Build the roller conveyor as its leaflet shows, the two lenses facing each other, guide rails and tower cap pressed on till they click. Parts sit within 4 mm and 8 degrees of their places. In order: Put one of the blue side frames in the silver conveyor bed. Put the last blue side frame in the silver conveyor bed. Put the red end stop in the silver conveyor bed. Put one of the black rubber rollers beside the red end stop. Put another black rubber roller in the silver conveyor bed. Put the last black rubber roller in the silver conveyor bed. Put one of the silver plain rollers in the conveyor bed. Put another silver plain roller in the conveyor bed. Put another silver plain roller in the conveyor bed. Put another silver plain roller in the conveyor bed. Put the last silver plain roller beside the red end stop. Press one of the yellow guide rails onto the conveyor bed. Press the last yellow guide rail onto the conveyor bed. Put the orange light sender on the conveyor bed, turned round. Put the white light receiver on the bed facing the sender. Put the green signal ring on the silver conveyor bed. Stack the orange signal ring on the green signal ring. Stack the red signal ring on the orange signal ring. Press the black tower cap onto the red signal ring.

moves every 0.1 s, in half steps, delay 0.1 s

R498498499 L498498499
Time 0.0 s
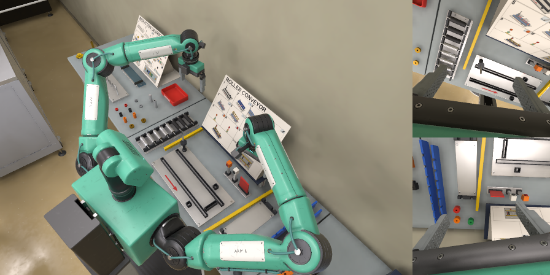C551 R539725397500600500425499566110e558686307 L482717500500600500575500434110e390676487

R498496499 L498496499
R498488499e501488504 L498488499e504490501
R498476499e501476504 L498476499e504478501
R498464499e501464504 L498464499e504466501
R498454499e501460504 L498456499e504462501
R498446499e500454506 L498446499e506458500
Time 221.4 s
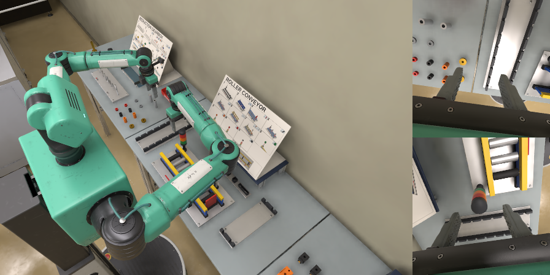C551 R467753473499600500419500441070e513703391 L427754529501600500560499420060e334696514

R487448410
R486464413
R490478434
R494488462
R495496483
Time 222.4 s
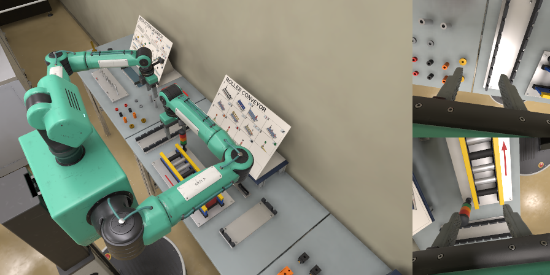C551 R465745454499600500419500441070e522701381 L427754529501600500560499420060e334696514

R542494451
R561492429
R578492409e558494403
R586490401
R588490400
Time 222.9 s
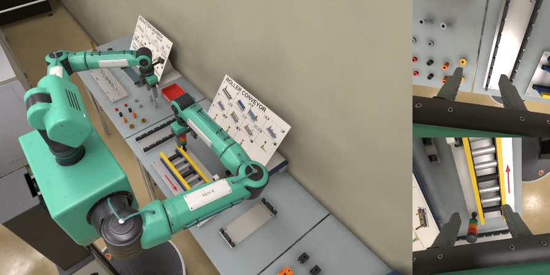C551 R479744439499600501419500441070e532701367 L427754529501600500560499420060e334696514

R588492399
R588494399
R590496398
R590498398
R588500399e506492374
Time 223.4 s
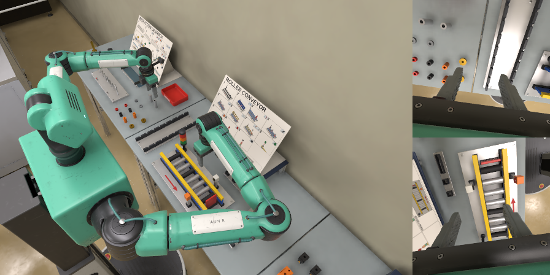C551 R502742414499600501419500441070e542701334 L427754529501600500560499420060e334697514

R588502399
R588504400
R580514409
R569520420
R543526446
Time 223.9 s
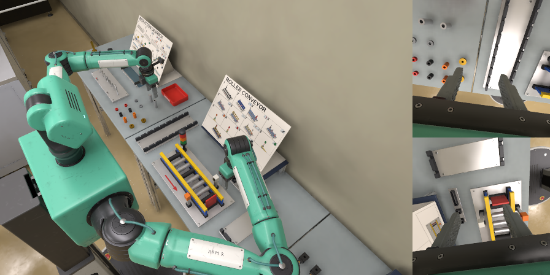C551 R526745387499600501419500441070e540701296 L427754529501600500560500420060e334696514

R523524473
R508514492
R501504498
hold
hold
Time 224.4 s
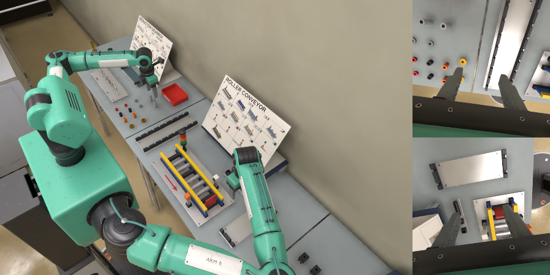C551 R529748384499600500419500441070e539702291 L427754529501600500560500420060e334696514

hold
hold
R498500499
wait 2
R498498499
hold
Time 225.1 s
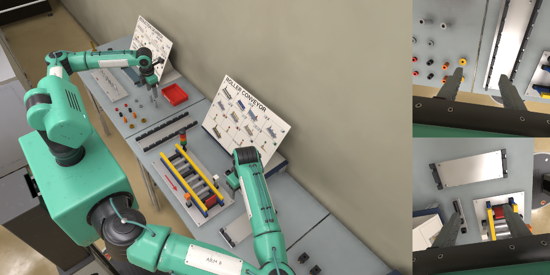C551 R529748384499600500419500441070e539702292 L427754529501600500560500420060e334696514

hold
hold
hold
hold
hold
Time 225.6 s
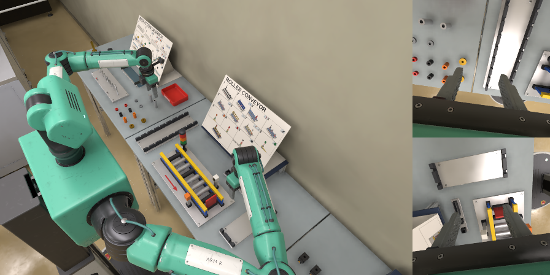C551 R529748384499600500419500441070e539702292 L427754529501600500560500420060e334696514

done
